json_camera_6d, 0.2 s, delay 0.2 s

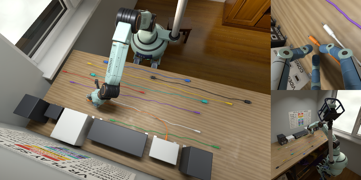R -269 63 898, -57 24 79, 81 35 48, 17, tips 0 -16 147, 15 8 146, -14 8 147. Base. Camera 1649, -6 -41 -91
{"arm": {"position": [-0.269, 0.063, 0.898], "rotation": [0.162, -0.905, 0.393, 0.805, 0.351, 0.478], "gripper": 0.017, "thumb": [0.000, -0.016, 0.147], "index": [0.015, 0.008, 0.146], "middle": [-0.014, 0.008, 0.147]}, "base": [0.000, 0.000, 0.000]}

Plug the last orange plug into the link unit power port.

{"arm": {"position": [-0.297, 0.065, 0.915], "rotation": [0.147, -0.904, 0.401, 0.810, 0.343, 0.475], "gripper": 0.017, "thumb": [0.000, -0.017, 0.147], "index": [0.015, 0.009, 0.146], "middle": [-0.014, 0.008, 0.146]}, "base": [0.000, 0.000, 0.000]}
